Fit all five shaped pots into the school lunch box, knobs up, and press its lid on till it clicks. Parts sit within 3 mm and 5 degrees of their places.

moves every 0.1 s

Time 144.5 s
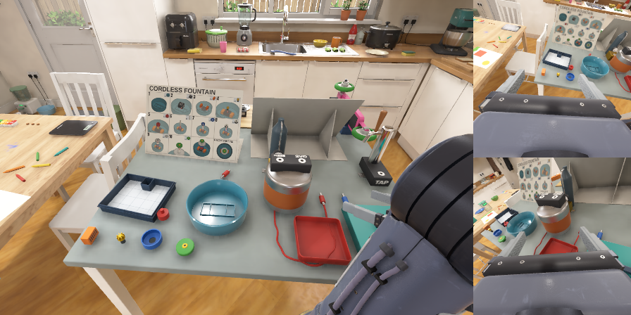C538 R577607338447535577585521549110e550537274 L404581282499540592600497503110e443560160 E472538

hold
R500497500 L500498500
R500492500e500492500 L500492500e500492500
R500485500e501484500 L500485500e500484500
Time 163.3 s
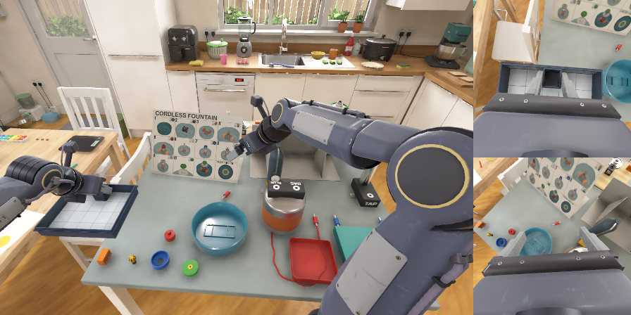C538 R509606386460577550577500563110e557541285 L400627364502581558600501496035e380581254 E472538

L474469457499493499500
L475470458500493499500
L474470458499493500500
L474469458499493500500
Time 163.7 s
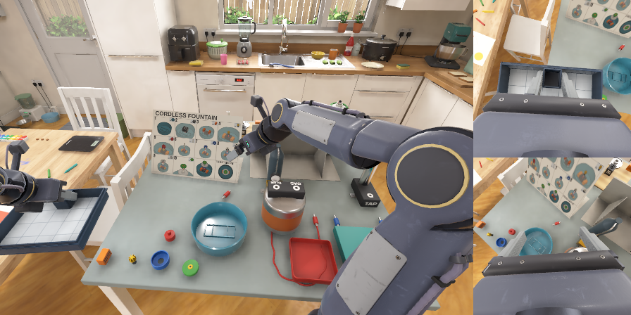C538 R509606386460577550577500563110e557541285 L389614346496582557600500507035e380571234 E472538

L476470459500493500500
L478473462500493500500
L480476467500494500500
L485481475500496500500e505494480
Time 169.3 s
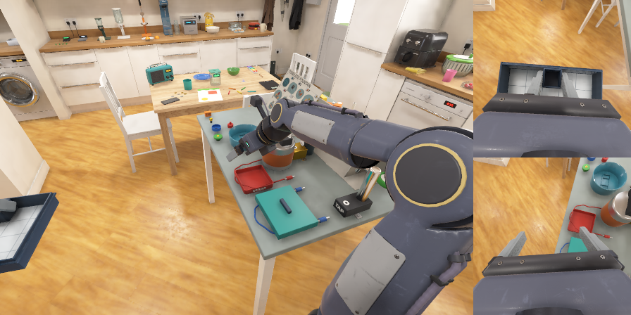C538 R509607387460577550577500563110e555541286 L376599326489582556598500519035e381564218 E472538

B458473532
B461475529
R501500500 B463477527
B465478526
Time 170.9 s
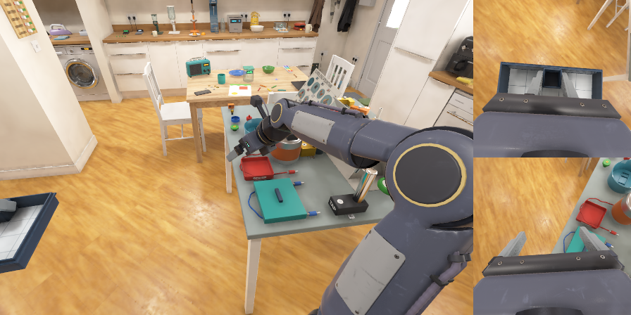C538 R509607387460577550577500563110e557541285 L376600326489582556598500519035e384563215 E472538

B500499500
B499497500
B499493499
B499490498
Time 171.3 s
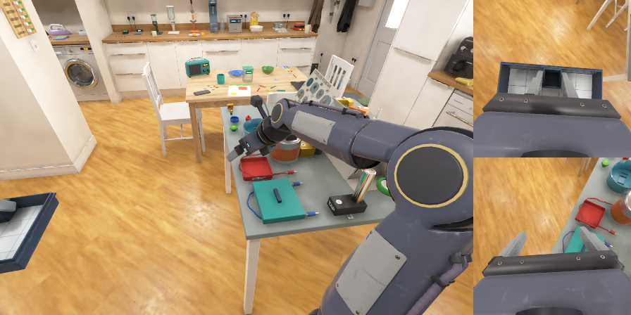C538 R509606386460577550577499563110e557541285 L376599325489582556598500519035e384563215 E472538

B499486498
B499483498
B499480497
B498477497
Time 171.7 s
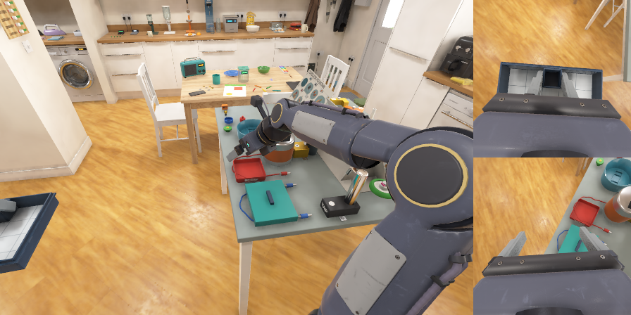C538 R509607386460577550577499563110e556541285 L376600325489582556598500519035e383563214 E472538

B498472496
B498470496
B497467495
B497464495
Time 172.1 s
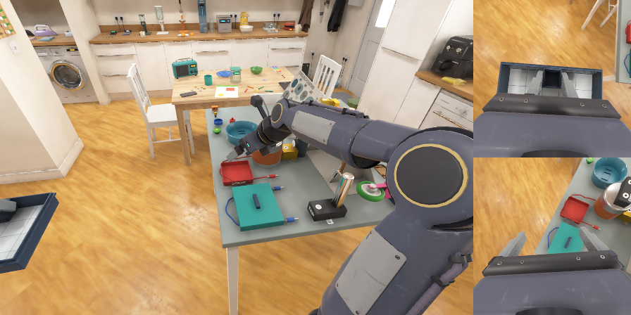C538 R509607386460577550577499563110e555541285 L376600325489582556598500519035e383563214 E472538

B497460494
B497458494
B496456494
B496453494
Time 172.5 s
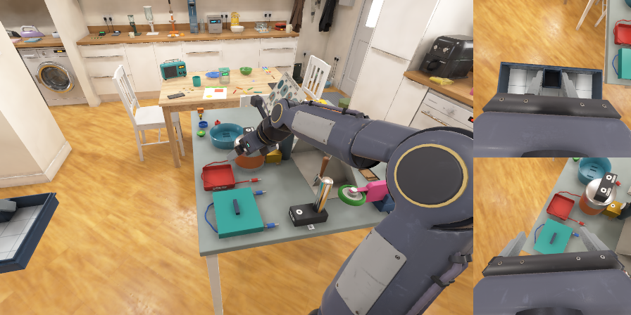C538 R509607386460577550577499563110e555541284 L376600325489582556598500519035e382563214 E472538

B496449493
B495447492
B495443492
B495442492
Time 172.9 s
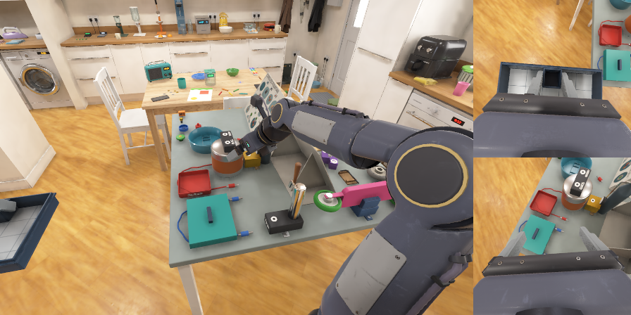C538 R509606386460577550577499563110e554541284 L376599325489582556598500519035e382563214 E472538

B495440491
B495439491
B495435491
B494434491
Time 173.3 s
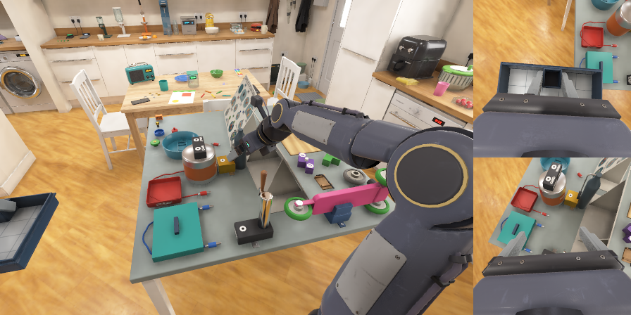C538 R509607386460577550577499563110e554541284 L376600325489582556598500519035e381563213 E472538

B494433490
B494431490
B494431490
B494428490
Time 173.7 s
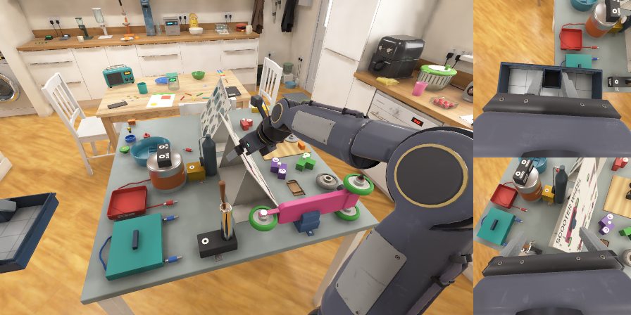C538 R509607386460577550577499563110e553541284 L376600325489582556598500519035e381563213 E472538

B494427490
B494427490
B494426490
B494427490
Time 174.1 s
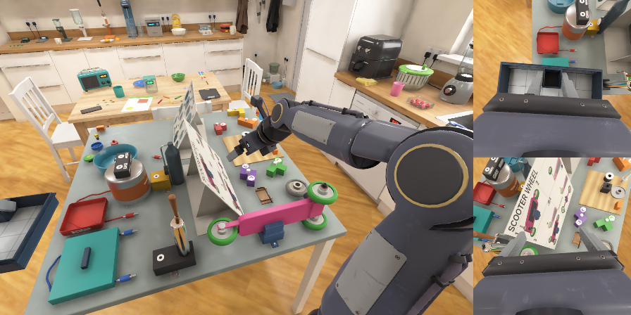C538 R509607386460577550577500563110e553541284 L376599325489582556598500519035e381563213 E472538

B493425489
B493426489
B494426489
B494425489
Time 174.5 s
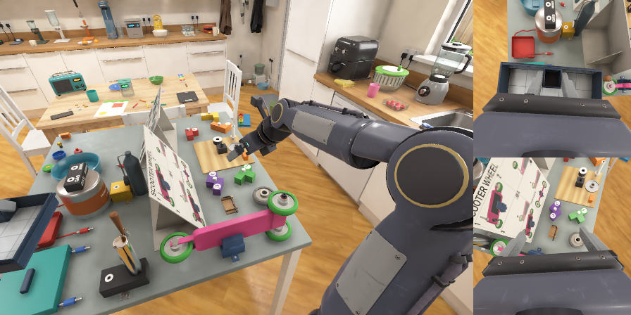C538 R509607386460577550577500563110e553541284 L376599325489582556598500519035e381563213 E472538

B494427490
B493425490
B493426490
B494427489
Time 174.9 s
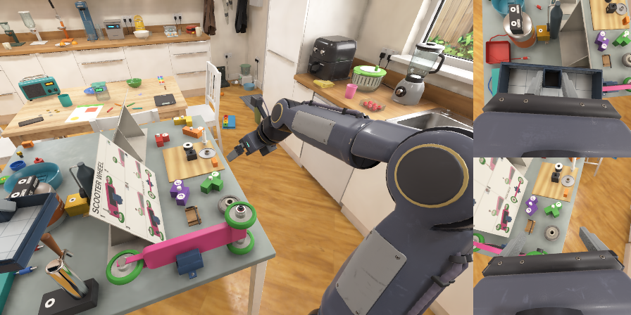C538 R509607386460577550577500563110e553541284 L376599325489582556598500519035e380563213 E472538

B494428490
B494428490
B494431490
B494431490
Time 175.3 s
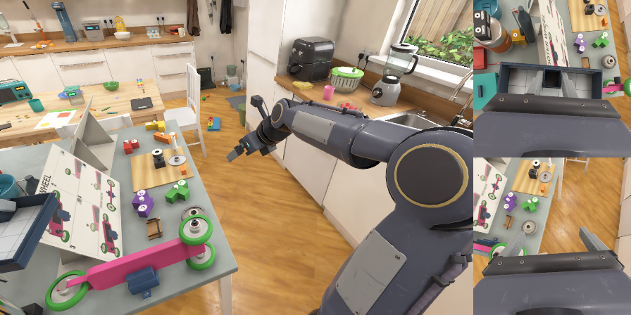C538 R509607386460577550577500563110e553541284 L376599325489582556598500519035e381563213 E472538

B494434491
B495435491
B495435491
B495438491
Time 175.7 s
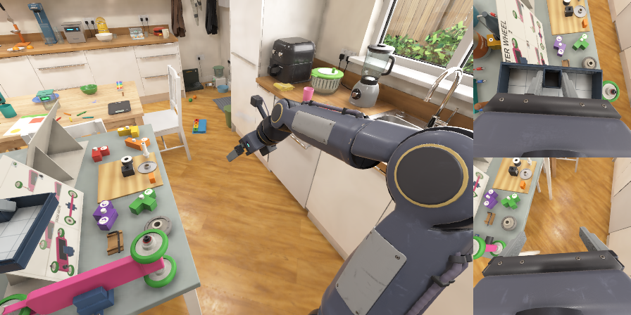C538 R509607386460577550577500563110e553541284 L376599325489582556598500519035e381563213 E472538

B495441491
B495443492
B495444492
B496447493
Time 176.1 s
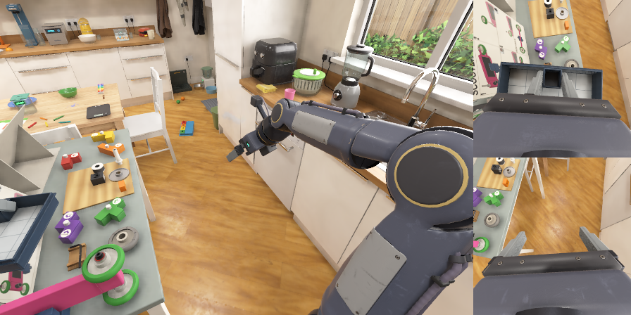C538 R509607386460577550577500563110e554541284 L376599325489582556598500519035e381563213 E472538

B496449493
B496452493
B496456493
B497458494
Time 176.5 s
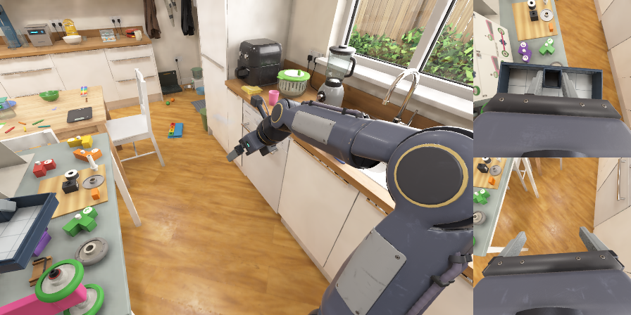C538 R509607386460577550577500563110e554541284 L376599325489582556598500519035e382563214 E472538

B497461495
B497465495
B497467495
B498470496
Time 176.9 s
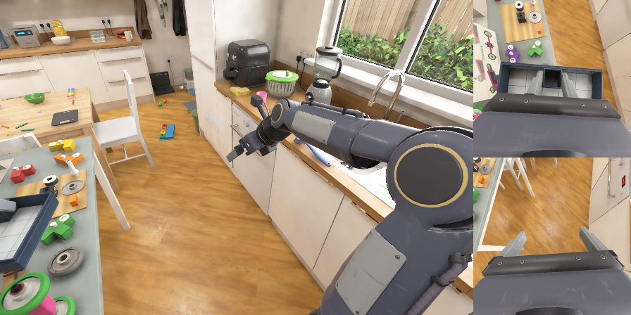C538 R509607386460577550577500563110e555541285 L376599325489582556598500519035e383563214 E472538

B498474497
B498477497
B498480497
B499484497
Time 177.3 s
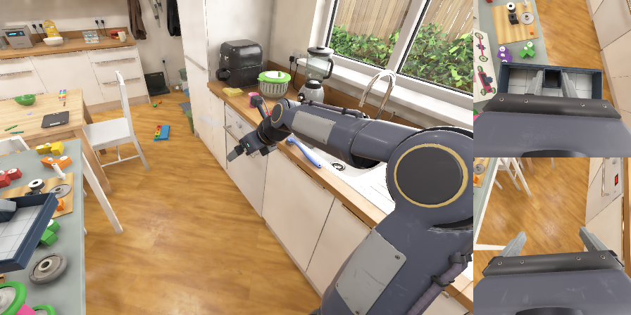C538 R509607386460577550577500563110e556541285 L376599325489582556598500519035e383563214 E472538

B499487498
B499490499
B499494499
B500497499
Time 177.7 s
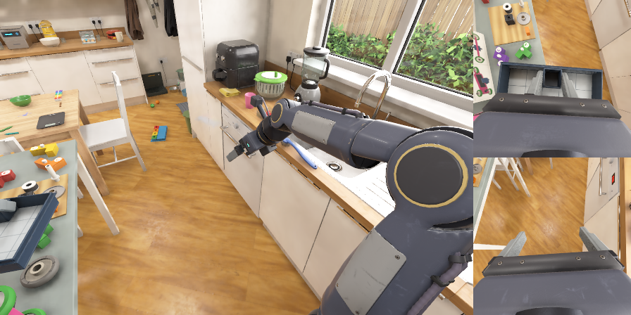C538 R509607386460577550577500563110e556541285 L376599325489582556598500519035e384563215 E472538

hold
hold
hold
hold
E501500
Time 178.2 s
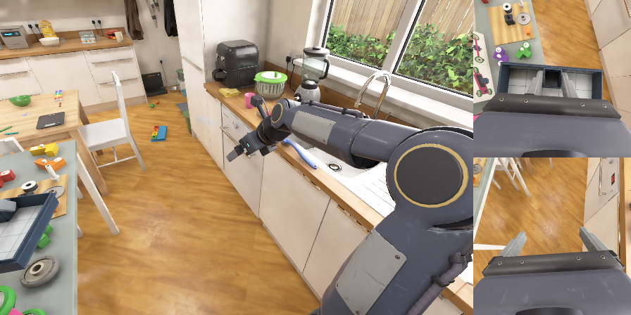C538 R509607386460577550577500563110e557541285 L376599325489582556598500519035e384563215 E472538

E514503
E541509
E575517
E603523
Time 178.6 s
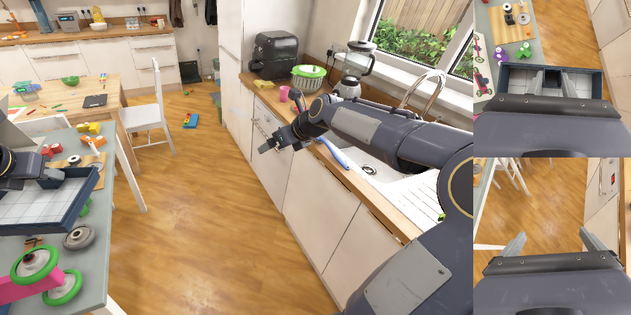C541 R542605382471577557589500546110e568539273 L399598349500582557600500499035e385562239 E484541

E615525
E609524
E587519
E553512
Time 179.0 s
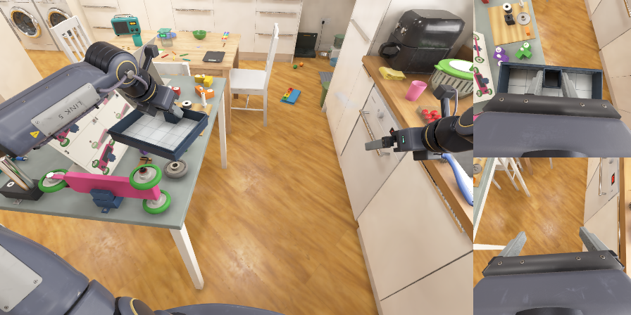C547 R607603350498577564600500503110e583537240 L464596382525582551590500456035e404560289 E509546

hold
hold
hold
hold
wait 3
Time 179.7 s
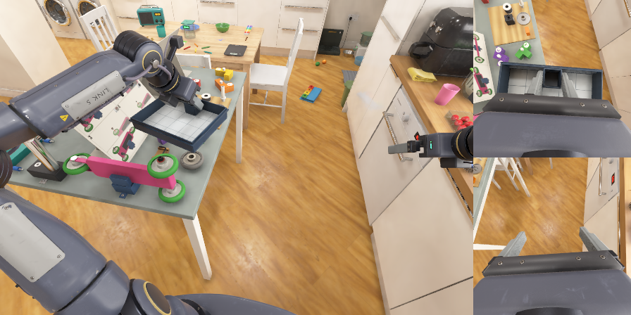C547 R613602344502577564600500498110e584536236 L473595384528582550587500451035e407559295 E513547

B502497504
B506493509
B510488516
B514484522
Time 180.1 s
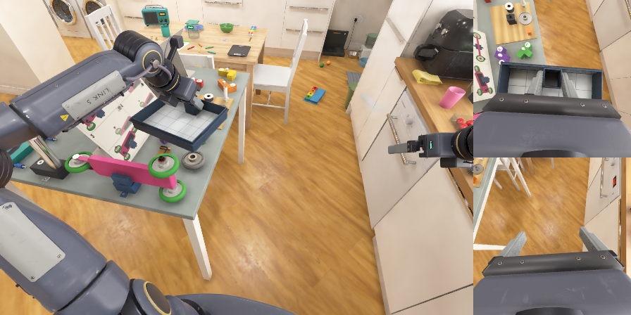C547 R614602344502577564600499498110e585536236 L473595384528582550587500451035e408559295 E513547

B518479528
B522475533
B525471539
B528468544
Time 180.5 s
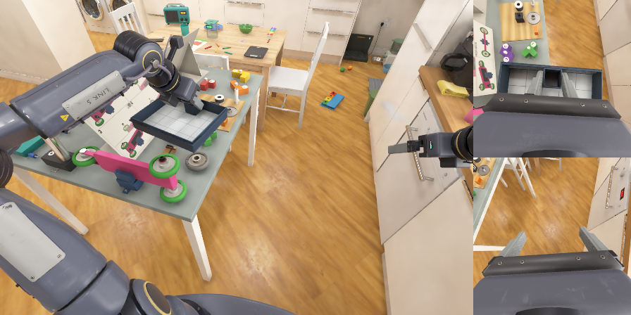C547 R613602344502577564600500498110e584536236 L473595384528582550587500451035e407559295 E513547

B532464550
B535462553
B538458557
B540456561
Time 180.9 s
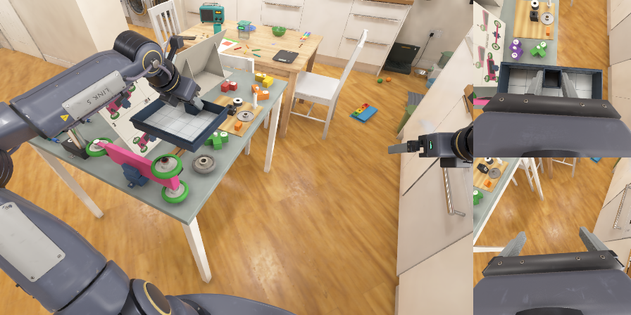C547 R613602344502577564600499498110e585536236 L473595384528582550587500451035e408559295 E513547

B542454564
B545452568
B546450570
B547449571
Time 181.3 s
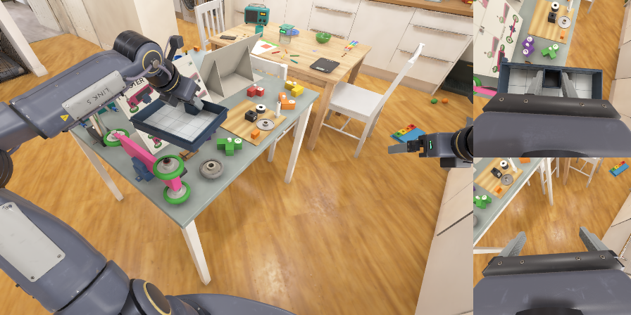C547 R613603344502577564600500498110e584536236 L473595384528582550587500451035e407559295 E513547

B549448574
B549448574
B548448573
B549447574
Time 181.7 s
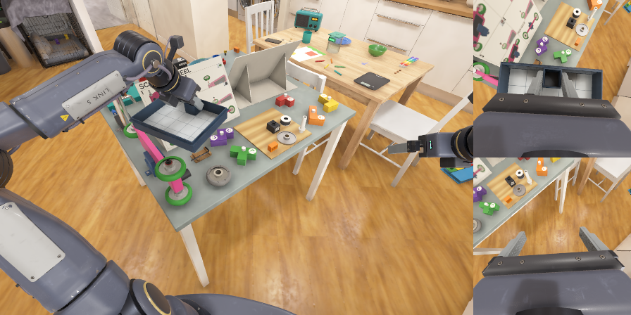C547 R613602344502577564600500498110e584537236 L473595384528582550587500451035e407559295 E513547

B549448573
B549448573
B546450570
B544452567
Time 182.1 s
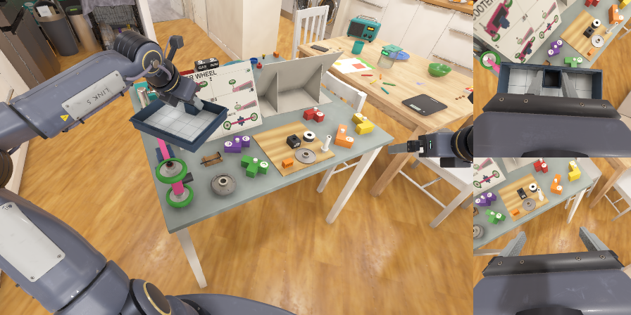C547 R613603344502577564600500498110e583536236 L472595384528582550587500451035e407559294 E513547

B543453566
B539457560
B538459557
B535461554
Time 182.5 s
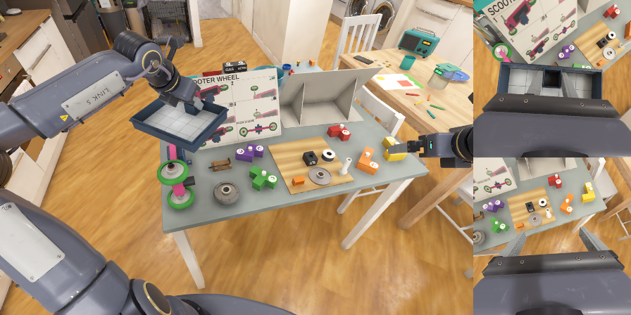C547 R613602344502577564600500498110e584536236 L473595384528582550587500451035e407559295 E513547

B532465549
B528468544
B524472538
B521475533
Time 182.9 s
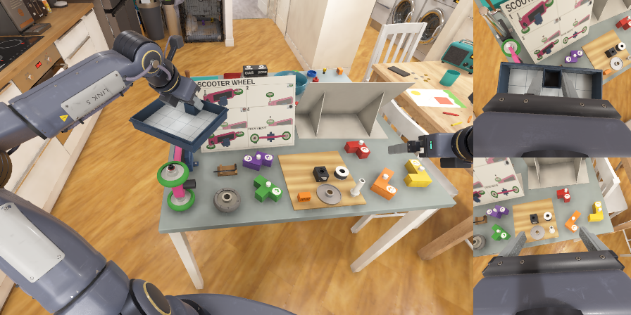C547 R613602344502577564600500498110e584536236 L473595384528582550587500451035e407559294 E513547

B517480526
B513485521
B510489515
B506493509
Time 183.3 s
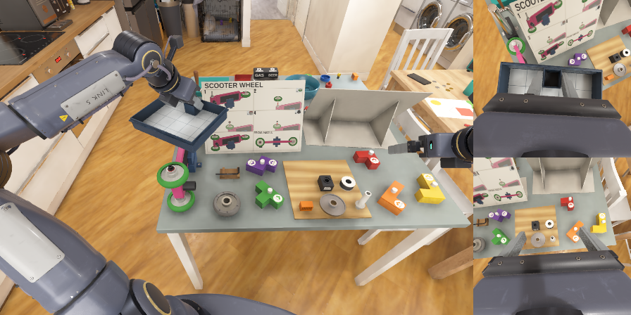C547 R613602344502577564600500498110e584536236 L473595384528582550587500451035e407559294 E513547

hold
hold
hold
hold
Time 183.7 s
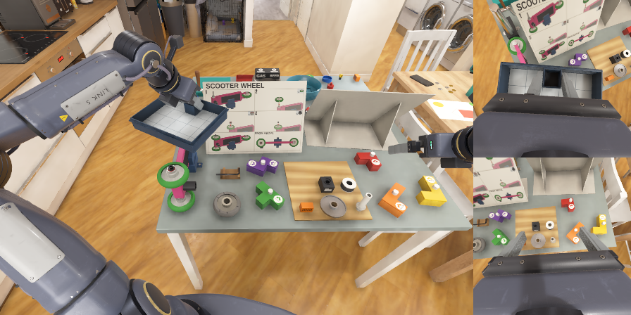C547 R613602344502577564600500498110e584536236 L473595384528582550587500451035e407559294 E513547

hold
hold
hold
hold
B501497500
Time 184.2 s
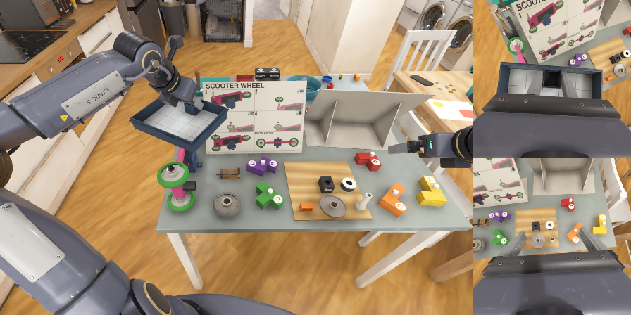C547 R613602344502577564600500498110e584536236 L473595384528582550587500451035e407559295 E513547

B504490500
B508481499
B512472498
B515465498
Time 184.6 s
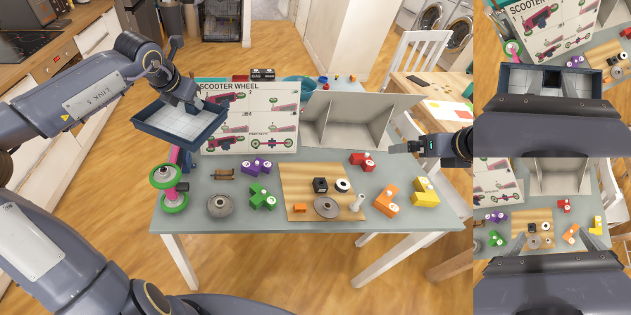C547 R614602344502577564600499498110e585537236 L473595384528582550587500451035e408559295 E513547

B518457499
B520450498
B522445497
B524443497
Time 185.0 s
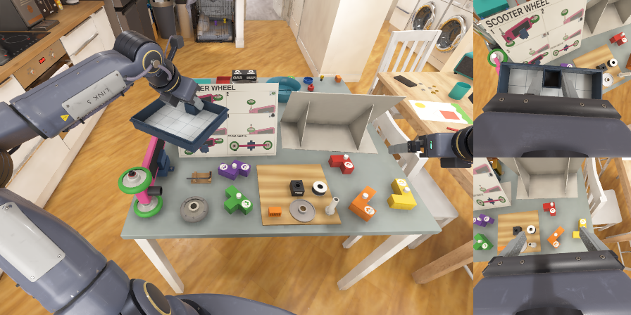C547 R614602344502577564600500498110e584536236 L473595384528582550587500451035e408559295 E513547

B525440498
B525439498
B526438497
B525439497
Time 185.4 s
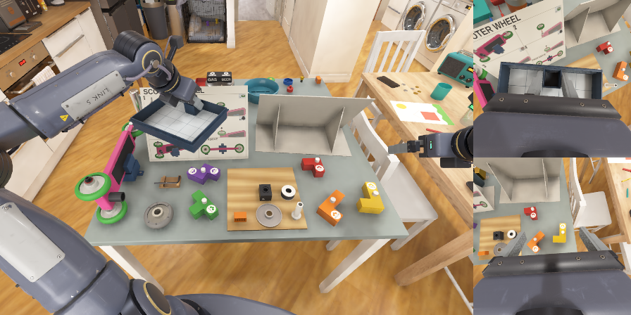C547 R613602344502577564600500498110e584536236 L473595384528582550587500451035e407559295 E513547

B524442497
B523446498
B520451498
B517457498
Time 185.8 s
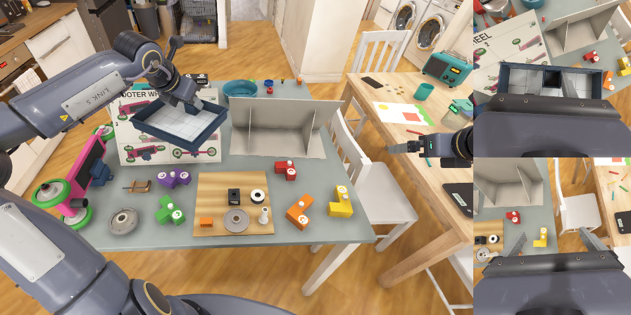C547 R613603344501577564600500498110e583536235 L472595384528582550587500451035e407559294 E513547

B515464498
B512473499
B508480499
B504489499
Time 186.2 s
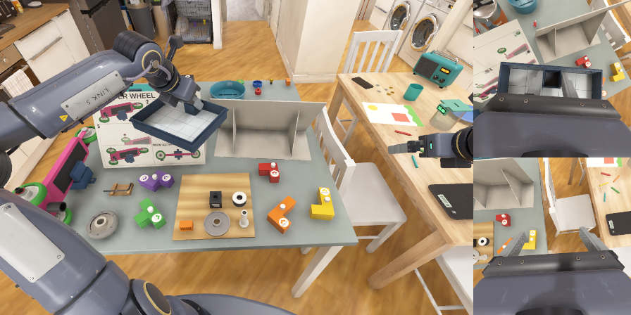C547 R613603344501577564600500498110e583536235 L472595384528582550587500451035e407559294 E513547

hold
hold
hold
hold
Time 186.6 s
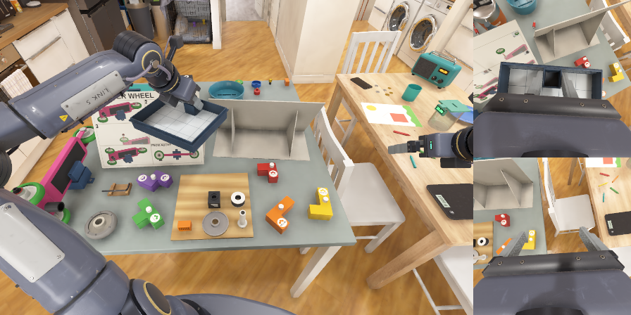C547 R613602344502577564600499498110e585536236 L473595384528582550587500451035e408559294 E513547

hold
hold
hold
R493504503500499500460
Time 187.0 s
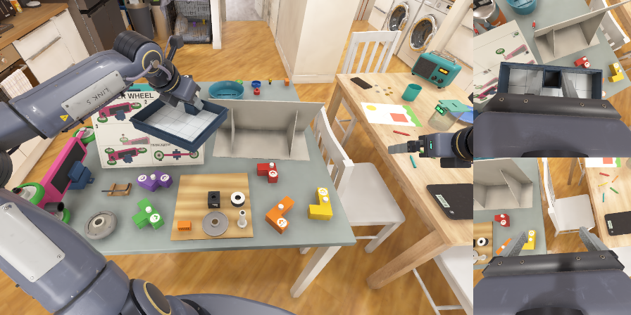C547 R613602344502577564600500498110e584536236 L473595384528582550587500451035e407559295 E513547

R486510507500497500460
R477516513500495500460
R470521517500494500460
R464525520500492500460
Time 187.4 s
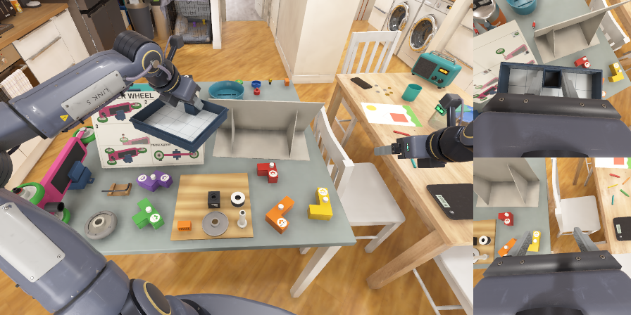C547 R604609350498577564600500504080e584537242 L473595384528582550587500451035e407559295 E513547

R460528522500491500460
R460529522500492500469
R460529523500492500500
R460528523500492500500
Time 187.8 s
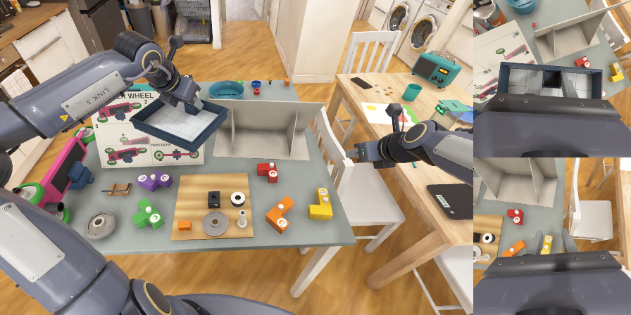C547 R586623361489577563598500517038e583539256 L473595384528582550587500451035e407559294 E513547

R459528523500491500500
R459528523500491500500
R460529523500491500500
R460529523500492500500
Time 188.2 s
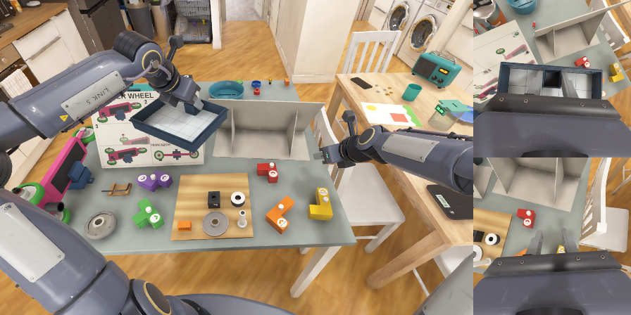C547 R569635371481578560595499530038e581545272 L473595384528582550587500451035e407559294 E513547

R459529522500492500500
R460528522501491500500
R461528522501491500500
R463530523500493500500
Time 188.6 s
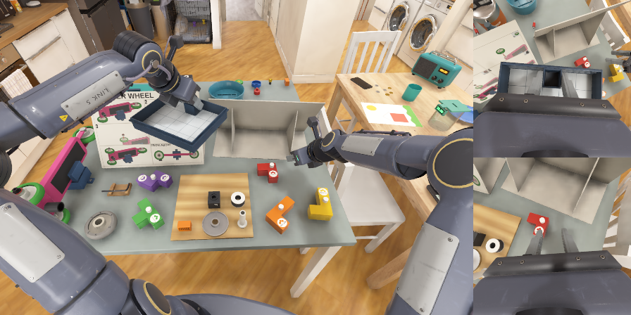C547 R550649382474578557590499543038e576554288 L473595384528582550587500451035e407559294 E513547

R467531521500494500500
R474531519500495501500
R483530516
R491524512501499500500
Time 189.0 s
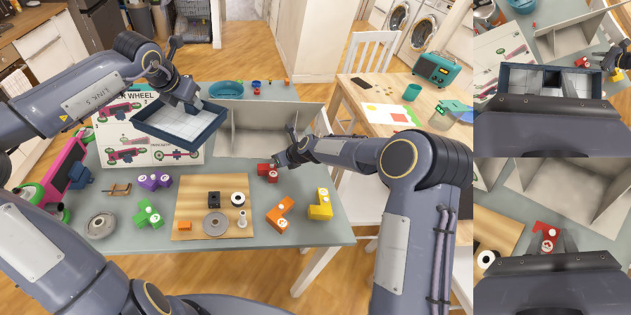C547 R539663391469578554587500549038e571567301 L473595384528582550587500451035e408559294 E513547

R495516507
R499507503
hold
hold
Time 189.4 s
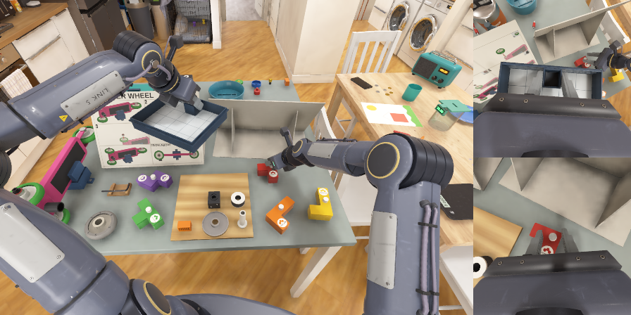C547 R537668394469578555587499549038e571571304 L473595384528582550587500451035e408559294 E513547

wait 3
R501498498
hold
hold
R501500499
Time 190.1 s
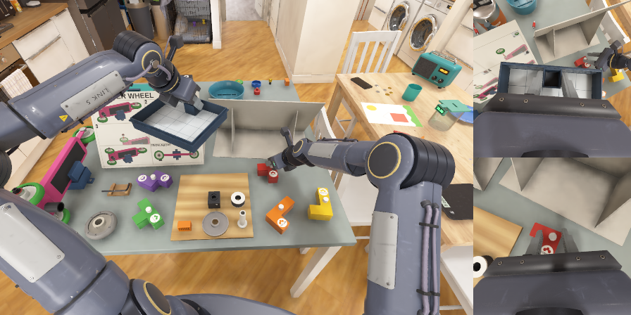C547 R537668394469578555587499549038e571571303 L473595384528582550587500451035e408559294 E513547

hold
R501500499
R500504499
R500509500
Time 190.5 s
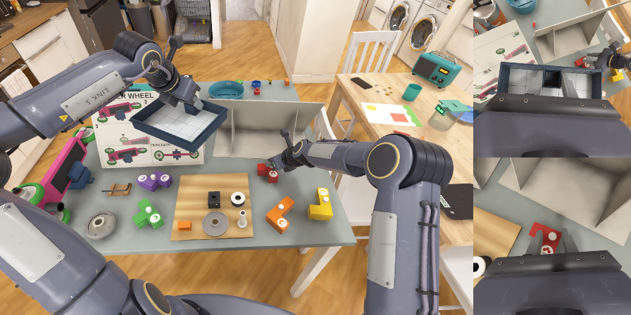C547 R537669394469578555587499549038e571571304 L473595384528582550587500451035e408559294 E513547

R501509500
R501506500500500501500
R500502499
hold
